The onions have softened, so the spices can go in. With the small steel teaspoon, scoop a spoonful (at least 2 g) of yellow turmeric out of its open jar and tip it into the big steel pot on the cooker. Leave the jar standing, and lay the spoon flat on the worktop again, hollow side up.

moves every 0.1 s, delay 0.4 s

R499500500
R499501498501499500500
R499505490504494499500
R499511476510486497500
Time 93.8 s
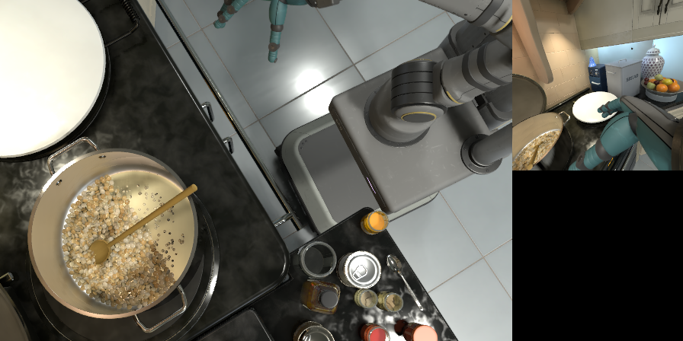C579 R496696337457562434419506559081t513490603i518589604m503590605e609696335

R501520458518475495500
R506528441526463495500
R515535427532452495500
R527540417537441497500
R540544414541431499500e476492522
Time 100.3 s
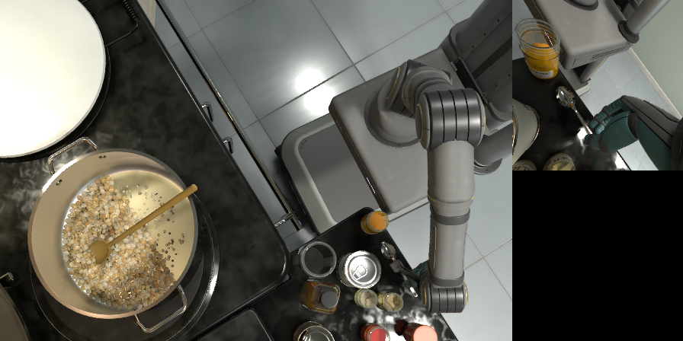C579 R580795246466590473570543557011t513527604i518551606m504551605e571697305

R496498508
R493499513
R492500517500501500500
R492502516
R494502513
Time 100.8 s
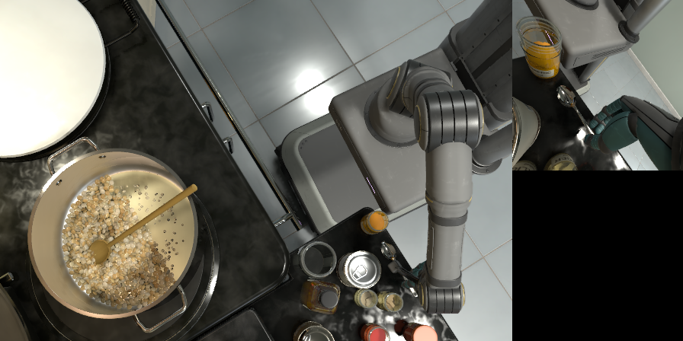C579 R580795246467591473570542557011t513527604i518551606m504551605e570697305

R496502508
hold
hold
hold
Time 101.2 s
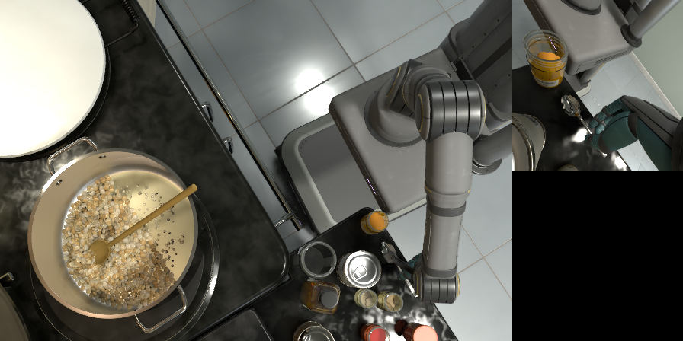C579 R578795250467590473571543556011t513527604i518551606m504551605e571695308

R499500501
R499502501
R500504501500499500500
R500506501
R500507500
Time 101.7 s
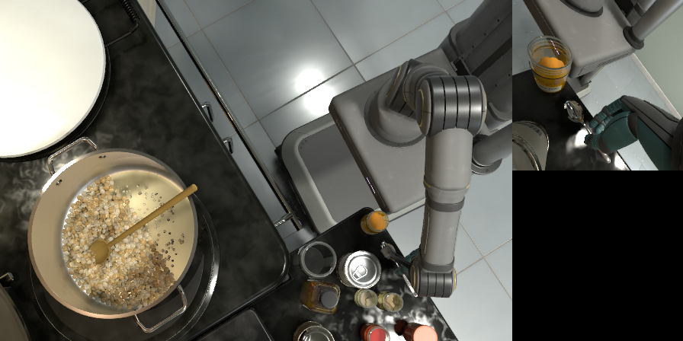C579 R577796252467590474571543556011t513527604i518551606m504551605e571695309

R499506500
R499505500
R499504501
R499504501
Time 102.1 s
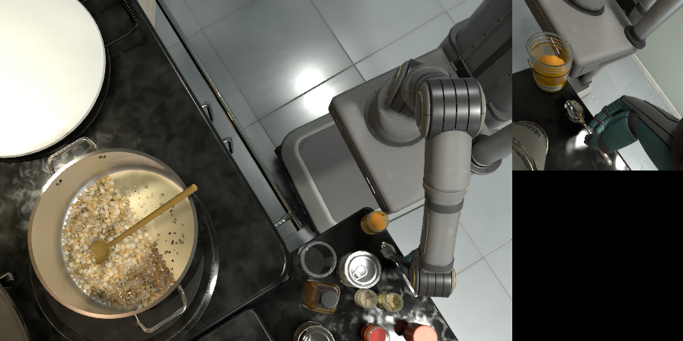C579 R577797252467591473570543557011t513527604i518551606m504551605e570695309

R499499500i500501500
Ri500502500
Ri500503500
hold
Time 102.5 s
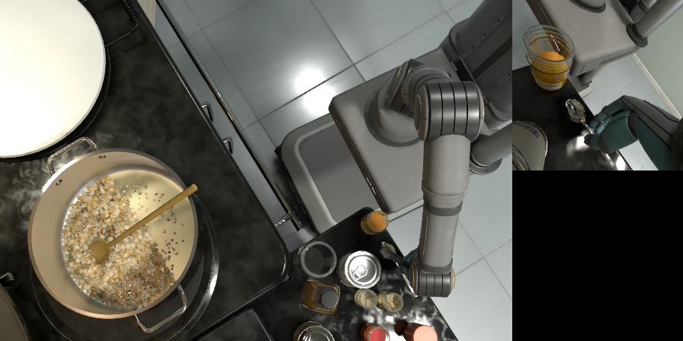C579 R578799252467590473570543557010t513527604i518550605m504551605e570695308

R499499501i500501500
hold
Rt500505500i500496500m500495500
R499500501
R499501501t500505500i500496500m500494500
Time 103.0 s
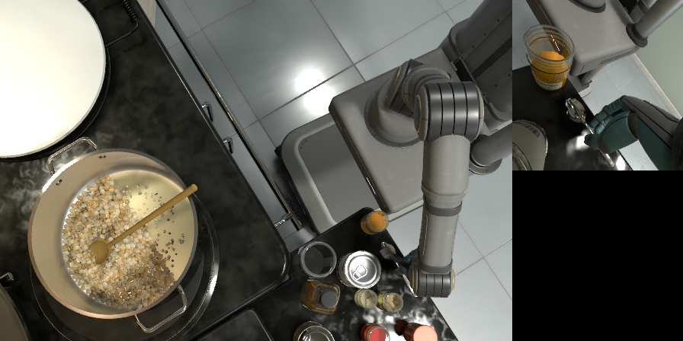C579 R577799252467590473570543557012t513527604i518552605m504551605e570696308

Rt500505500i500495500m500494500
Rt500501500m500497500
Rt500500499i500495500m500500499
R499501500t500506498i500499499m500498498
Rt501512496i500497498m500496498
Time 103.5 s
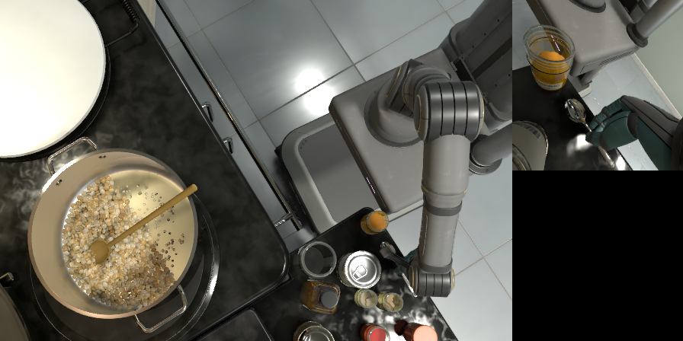C579 R577799252467590473570543557003t513531605i518548605m503546606e570695308

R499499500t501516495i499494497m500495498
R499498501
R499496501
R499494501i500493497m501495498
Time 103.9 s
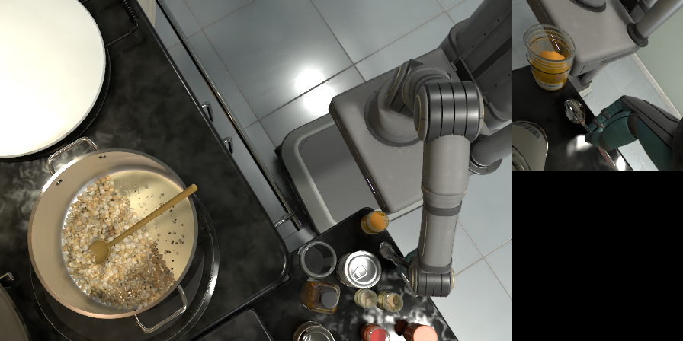C579 R577799252467590473570543557001t513531605i518545605m503545605e570696308

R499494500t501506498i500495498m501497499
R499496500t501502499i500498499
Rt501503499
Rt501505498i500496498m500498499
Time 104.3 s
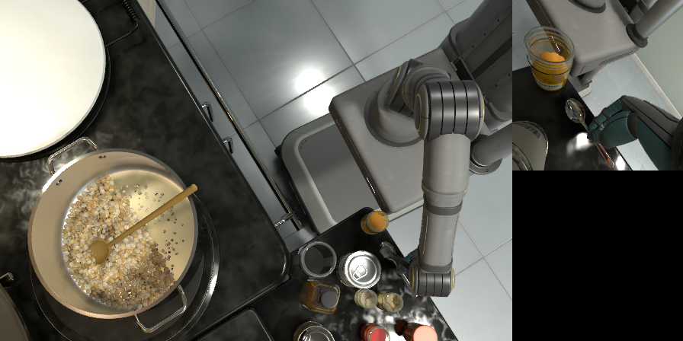C579 R577798252467590473570543557000t512537603i517544605m503543605e570695308

Rt501506498
Rt501507497i500495498m500497499
Rt502508497i499495498
R498499500501501498500t501505498i499497499m500499499
R497499499502502497500t501497500i500502500m500505500
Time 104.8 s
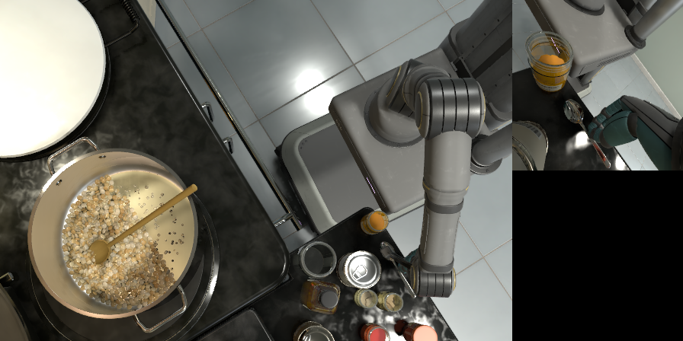C579 R577797252467590473570543557000t512538603i518544604m504542605e570695309

R496499498503503495500t500491502i500506501m500509501
R496500499504504495500t500490502i500506501
R497502499t500492501
R498504500i500502500
R499505500
R499505501
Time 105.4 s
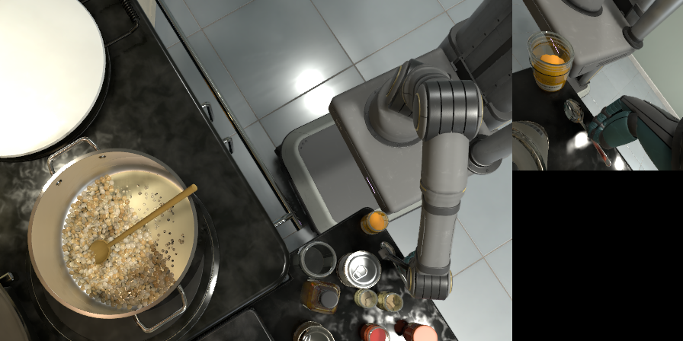C579 R577797252469592476572540556000t513535603i518547605m504546605e569695308

R499504501
R499504501
hold
hold
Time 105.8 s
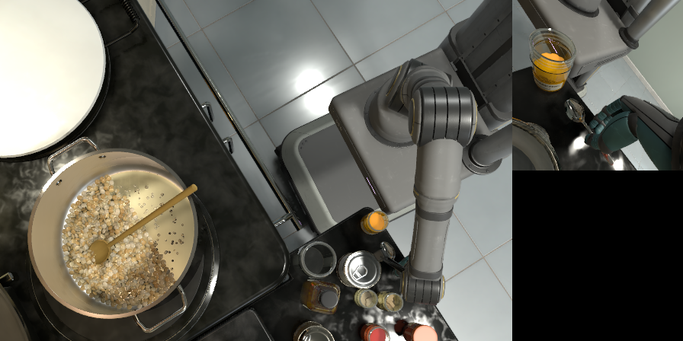C579 R577798252471593479575536555011t512528604i518551605m504551606e568697306

Ri500502501m500502500
hold
Ri500503501m499502500
hold
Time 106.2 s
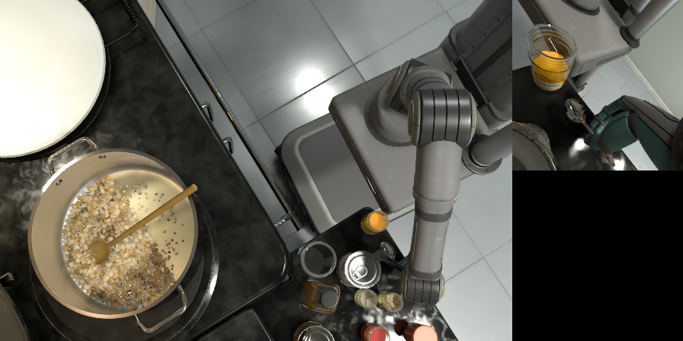C579 R577799252471593479575536555010t513527604i517550605m504550605e568697305

Rt500504500i500498500m500496500
Ri500497500
R498501500t500504500m500496500
Rt500504500i500497500m500496500
Rt500499500i500500501m500496500
Ri500502500m500495500
Rt500505498i500499499m500500499
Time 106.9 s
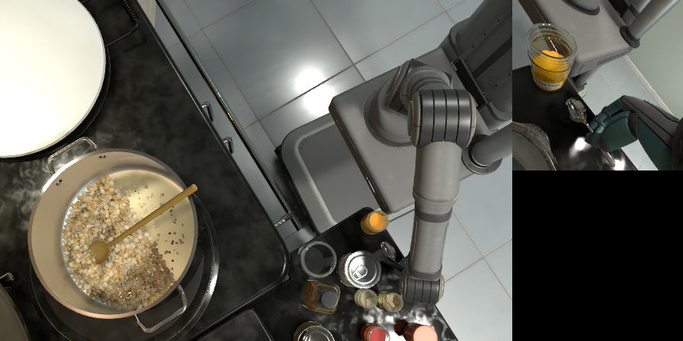C579 R577799252471593479575536555004t513530604i517547605m504548605e568697305

Rt501511497i500496499m500500499
Rt501515496i500493498m500500499
Rt501511496m500497498
Rt501509497
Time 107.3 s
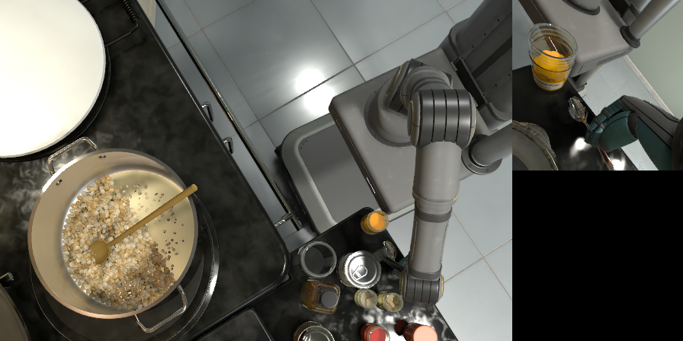C579 R576799252471593479575536555003t513529605i517546605m503544605e568697305

Ri499494498m500497499
hold
hold
hold
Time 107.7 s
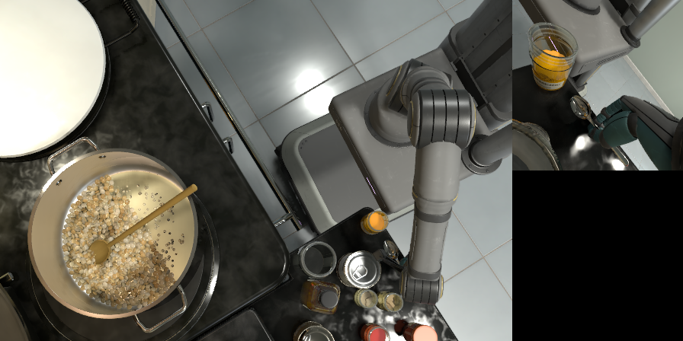C579 R576800252471593479575536555000t512538603i518544605m503544604e568697305

Rt502507497
hold
hold
R498498500t501506498i500495498m500499500
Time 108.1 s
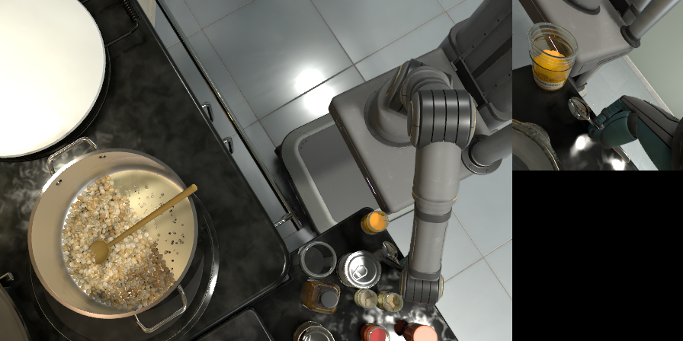C579 R576800252471593479575536555000t512538603i517544605m503543604e568697305

Rt501496501i500503500m500507501
R496497499t501483502i500513501m500514502
R496497498t501477502i500517501m500517501
R495496498t500481501i500516500m501513500
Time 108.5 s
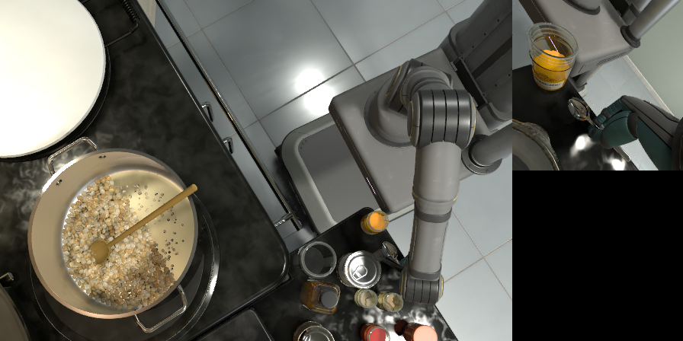C579 R576800252471593479575536555000t512538603i517544605m503543604e568697305

R496497498i500514500m501512500
R496497498i501512500m501508500
R496497498i501510500m500504500
R496498499
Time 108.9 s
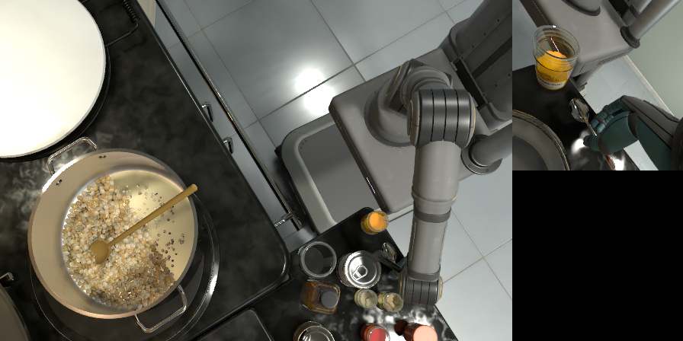C579 R576799251471593479575536555021t513521605i517555605m503556605e568697306

R496498499m499499500
R496498499
R496498498i500501500m500499500
Ri500497500
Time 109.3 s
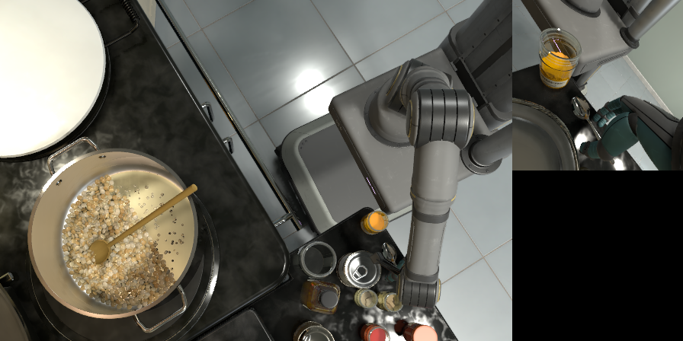C579 R574798250471593479575536555038t513515605i518566605m504565605e567697305

R497498499i500495500
hold
hold
hold
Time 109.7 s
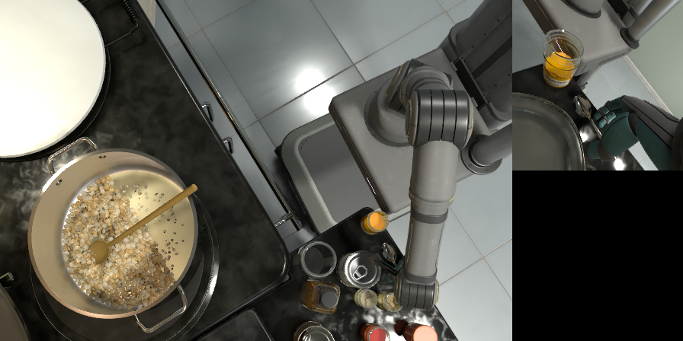C579 R573797250471593479575536555040t513514605i518569605m503565605e567697305

hold
R504501503500502502500t500503500i500498500m500497500
R507502505500504504500t500508500i500492500m500492500
R508502505500505506500t500512500i500489500m500488500
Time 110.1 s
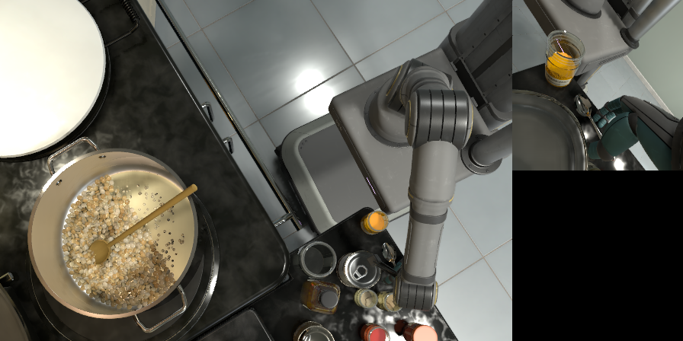C579 R573797249471593479575536555038t513514605i518565605m504564605e567697305

R506501503500505507500t500512500i500489500m500489500
R505501502501505508500t500502500i499499500m500499500
R504501502501505508500t500506498i499496499m500498499
R503502501501505508500t500502500i500496500m500497500
R502502501500505507500t500504499i500498500m500498500
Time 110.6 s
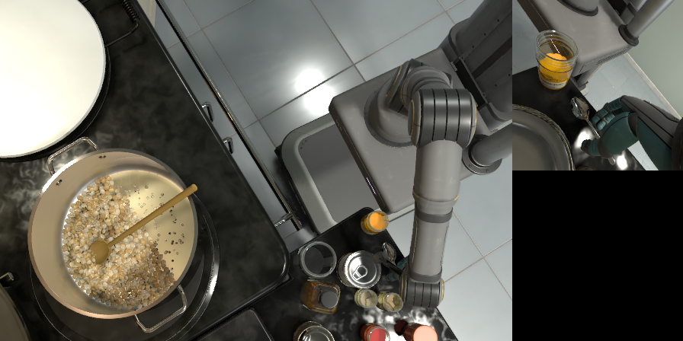C579 R575797250467592480576539553024t513521605i518558605m504557605e568697306

R500503500t501506498i500497499m500498499
R499502501500502502500t500499500i500501500m500499500
R499502501t500502500i500498500m500498500
R499502501t500505498i500495499m500497499
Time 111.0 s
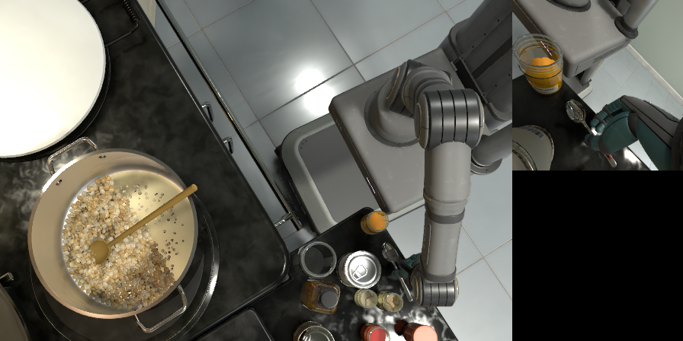C579 R576798251457589483575545549012t513528604i517552605m504552605e571697305

Rt501509497i500493498m500497499
Rt501508497
Rt500504499i500498499
Rt500500501i500501500m500501500
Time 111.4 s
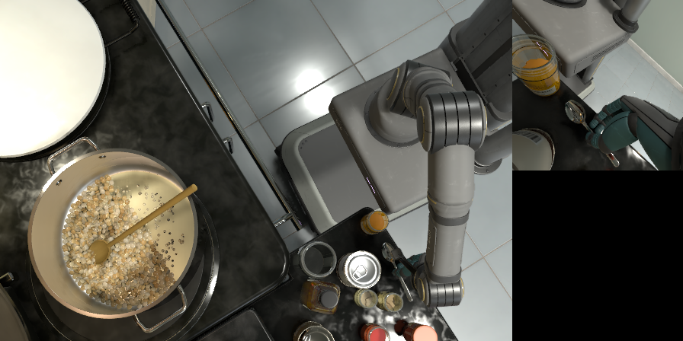C579 R576799251453587485574548547008t513530603i518551605m504550605e571697304

hold
Rt500501500i500499500
R498500500500500498500i500499500m500500501
R498498500500500495500t500500499m500499500
R497498500500499492500t500499500i500501500m500501500
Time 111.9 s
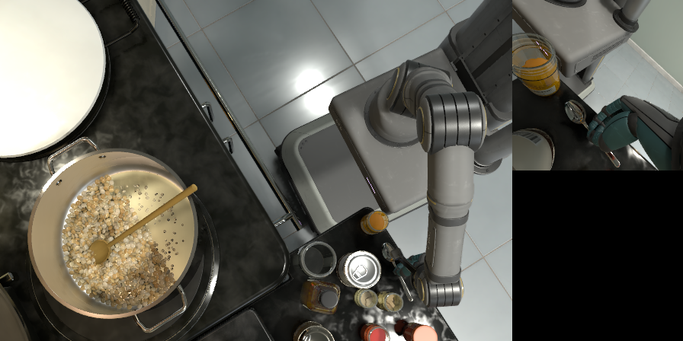C579 R576799251453587485574548547001t513534603i518548604m504548604e571697304

R497499500500499492500t500499500
R498500501500499493500
R499501501
R499501501
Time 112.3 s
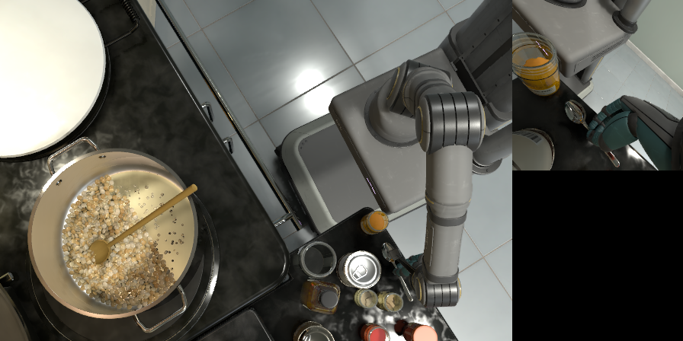C579 R576799251456588485576546547002t513533603i518548604m504548604e571697304

hold
hold
hold
Rt500495501i500499501m500498501
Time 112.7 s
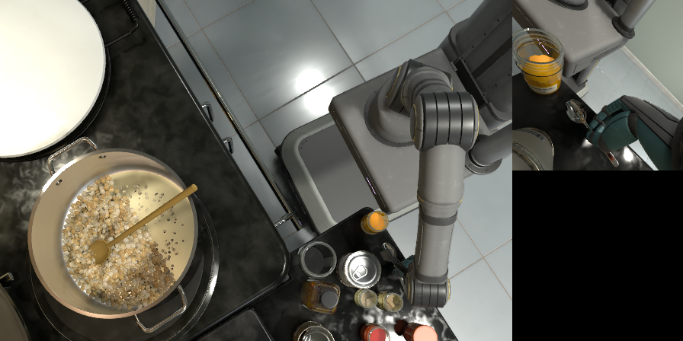C579 R576799251462591484578540548004t513532603i518549604m504549604e569697304

hold
Ri500498501m500497501
Ri500496501m500496501
Ri500496500m500495500
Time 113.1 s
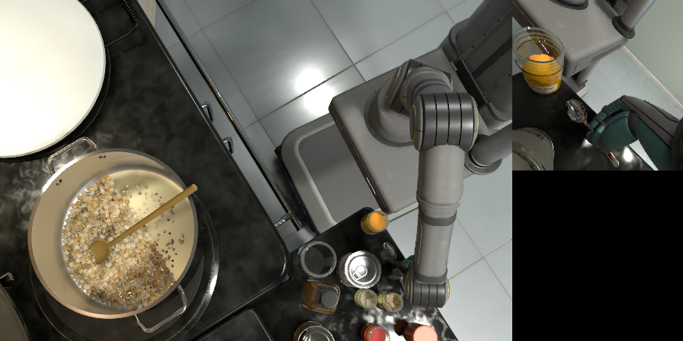C579 R576799251463591484578540547004t513532603i518549604m504549604e569697304

Rm500499500
Rt500505500i500497499m500499499
Rt500507499i499496499m500499499
Ri499497498
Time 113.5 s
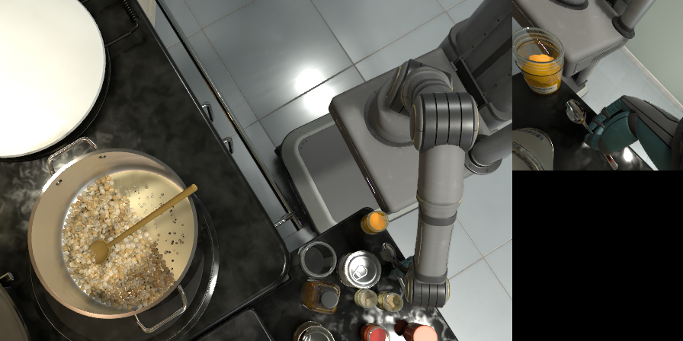C579 R576799251463591484578540548005t513528604i518546606m504545606e569697304

Rt500506498i499495498m500498499
hold
Rm500498499
hold
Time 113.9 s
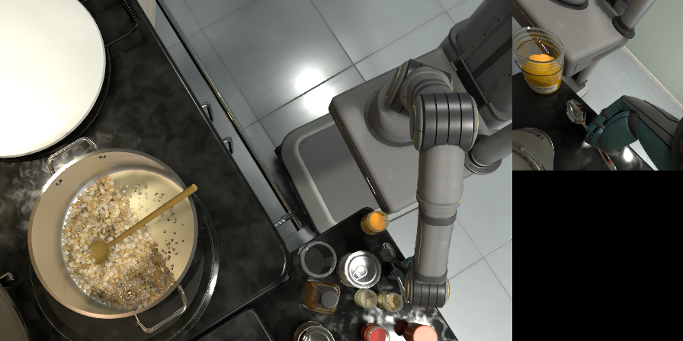C579 R576799251463591484578540547001t513529604i518544605m504544605e569697304

Rt501506499
hold
hold
Rt501510497i500494498m500498499
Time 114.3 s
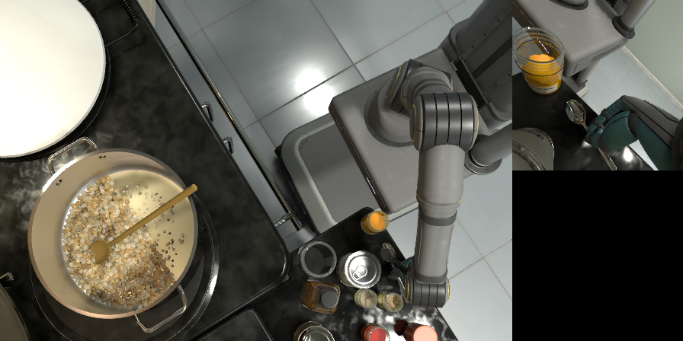C579 R576799251463591484578540547001t513530604i517543605m503543605e569697304

Rm500497499
R499498501t501511496i500493497
R499497501
R499495501
R499494500
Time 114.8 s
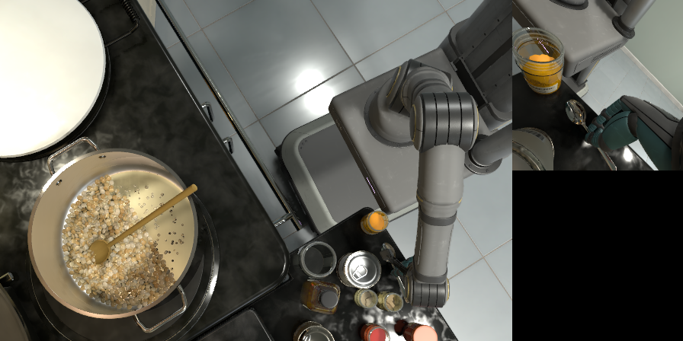C579 R576799251463591484578540547000t513530604i517543605m503543605e569697304

Rt500509497
hold
hold
hold
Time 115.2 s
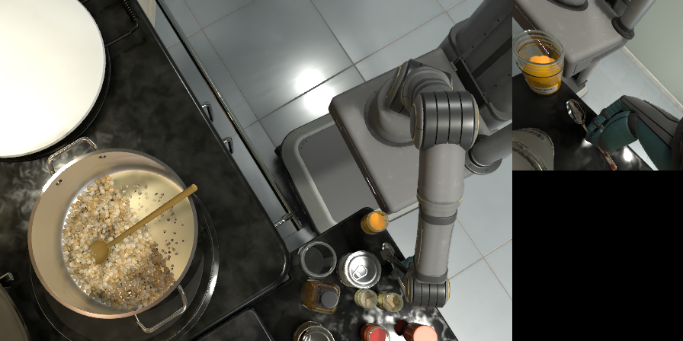C579 R576798251463591484578540547000t513531604i518542605m503542605e569697305

R500492500498502502500
R501483499495504503500
R503470497491508506500
R504462495489511508500t501506498
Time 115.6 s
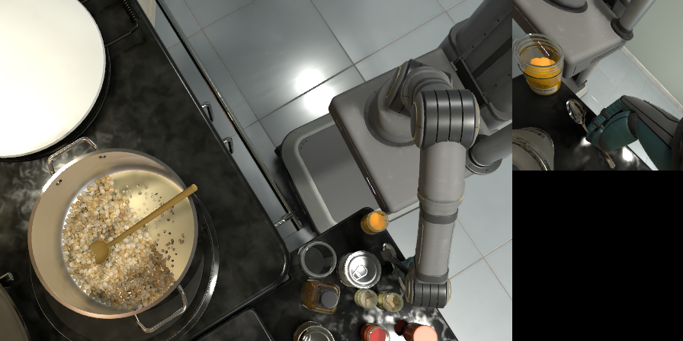C579 R576797251463591484578540547000t513532604i518542605m503542605e569697305

R504460493489514511500m500498499
R503465492491515512500t502506498
R501477494494512509500
hold
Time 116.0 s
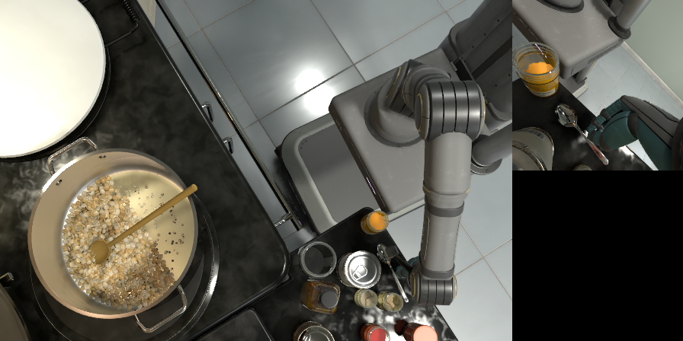C579 R576793250459589482579545542000t512535603i518540604m503541604e571695309

hold
Rt502505499i499496499
Rt501499501i500500501m500501501
R499500501
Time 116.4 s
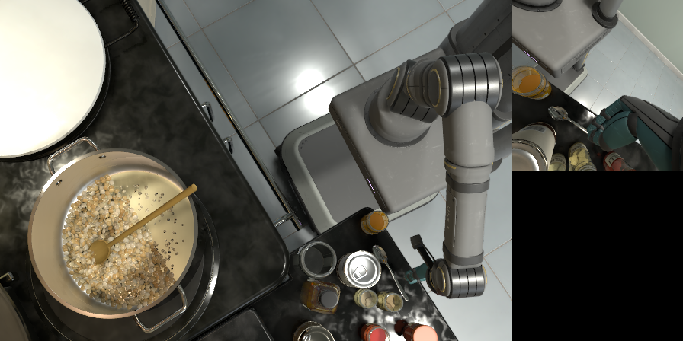C579 R577781248446582480578558526000t512535603i518541604m503541604e576691317

R498503502502497498500t501497500i500503500m500504501
R496506503503494497500t501496500i500506500m500507500
R494510504506489494500t501495501i500508500m500508501
R493513505507486493500i500508500
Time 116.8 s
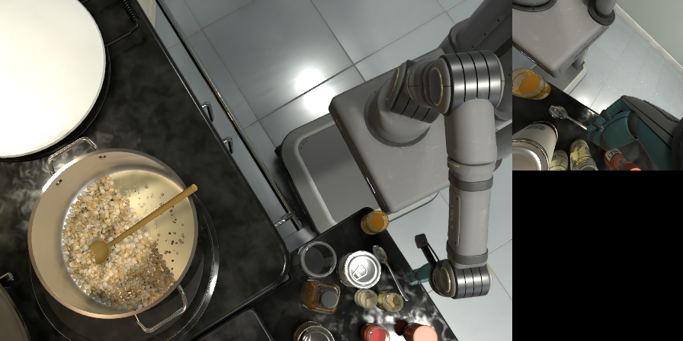C579 R577780247443580480577560522000t512534604i518542605m503541604e576691317

R493516505508484491500i500505500
R492517505509483491500m500502500
R492519505510483490500
R491521505510484490500
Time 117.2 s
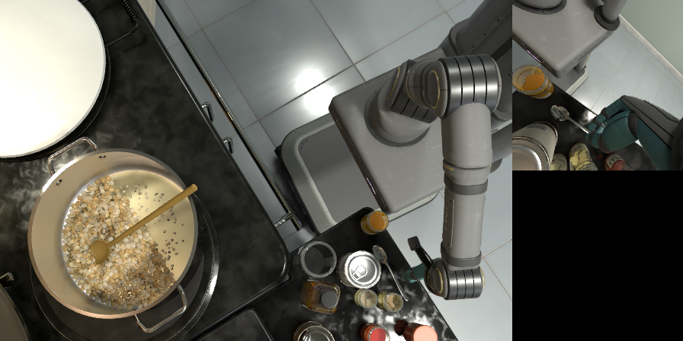C579 R576782248448583480577555531005t513529604i518547605m503548605e575692316

R492522503509487490500
R493520502508491491500
R495516500505495494500
R496511500503498496500
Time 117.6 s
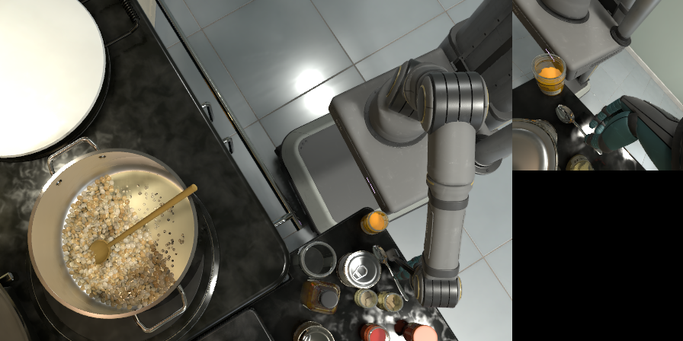C579 R574789250462590480575543551010t513528605i518550605m503551605e571694311

hold
hold
hold
hold
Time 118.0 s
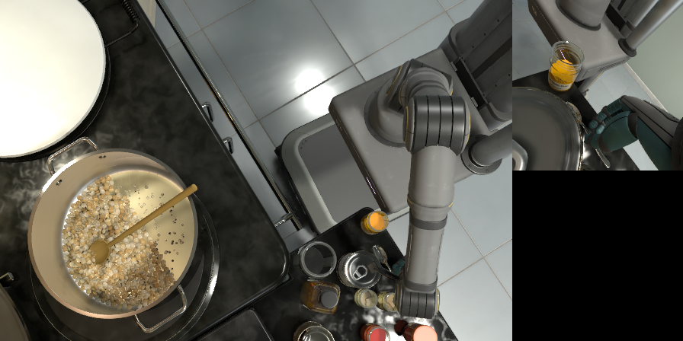C579 R573796250473595485572531562010t513528605i518550605m503551605e566698304

hold
R499502500500500501500
R499504499499500501500
R499506499
R499506500
hold
R499503501
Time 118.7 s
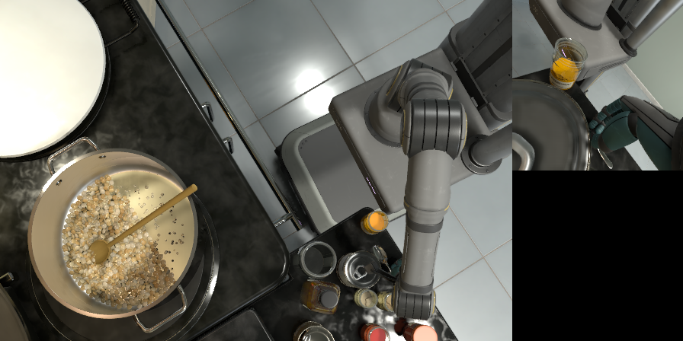C579 R573797250474595485572530562010t513528605i518550605m503551605e565699302

R497501500
R496501499
R495500498
R496500498
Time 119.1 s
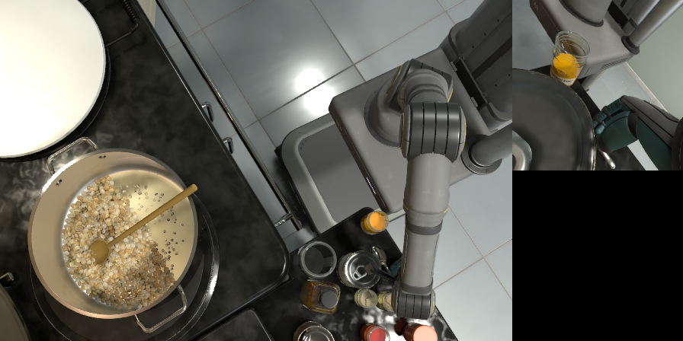C579 R572799250473595485572531562010t513528605i518550605m503551605e565700301

Rm501500500
hold
Ri500501500
hold
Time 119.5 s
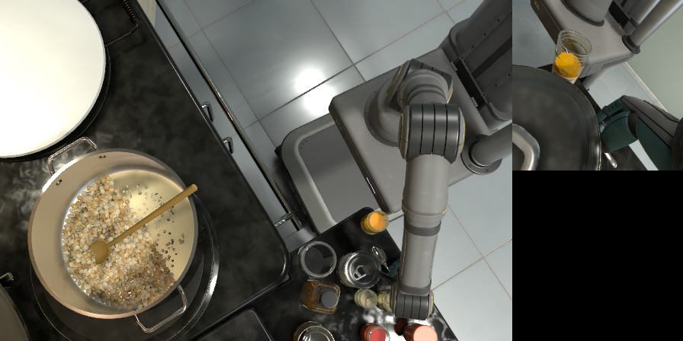C579 R572799249473595485572531562010t513528605i518550605m503551605e565700301

hold
Rt500506500i500495500m500495500
hold
Rt500506500i500495500m499495500
Ri500495500m499495500
Rt500505498i500497499m500499499
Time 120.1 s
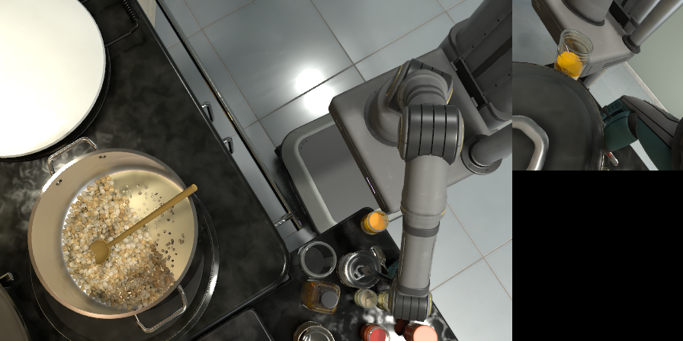C579 R571799249473595485572531562010t513528605i518550605m504550605e564700301

Rt500509496i499496497m500499498
hold
Rt501509498i500496499m500497499
Rt501507498i500495499m501496499
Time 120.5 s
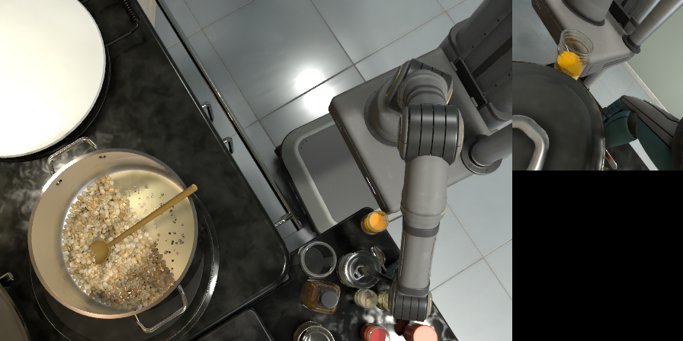C579 R571799249473595485572531562002t513531606i518546606m503546606e564700301

hold
hold
hold
R499498501t501509497i499493497m500495498
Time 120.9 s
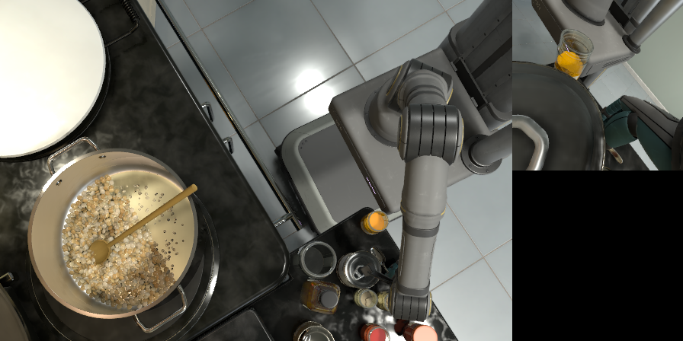C579 R571799249473595485572531562000t513535604i517546605m503546605e564700301

R499497501499499501500t501510497i499492497
R501495502498499503500t501510496
R504494504495499505500m500499499
R508493506493500508500
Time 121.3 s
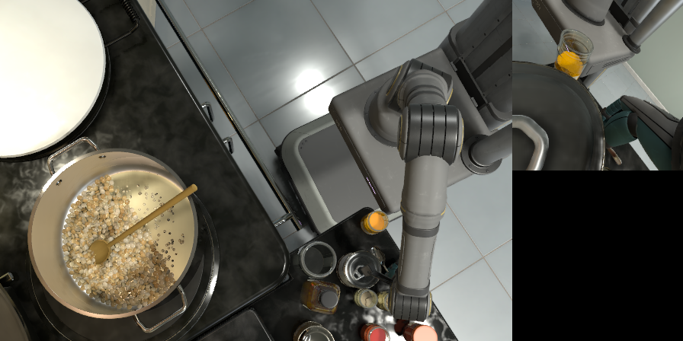C579 R571799249473595485572531562000t513535604i518545605m504545605e564700301

R510494507491500510500
R508495506493500508500
hold
hold
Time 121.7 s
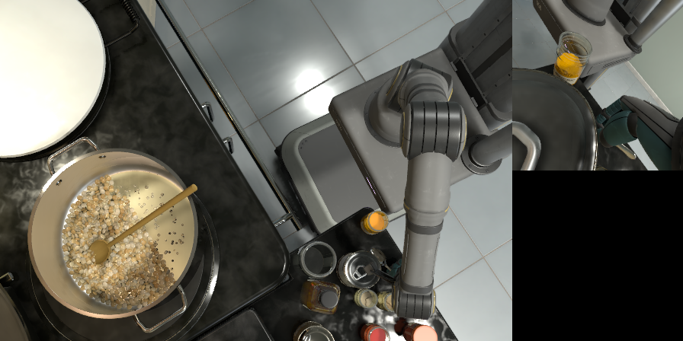C579 R572798249470594482571534562000t512537603i517544605m504543604e566699302

hold
R498502500502503497500i500494498
R497504499503506494500t501501499i500500499m500503500
R496506498504509491500t501488502i500511501m500509501
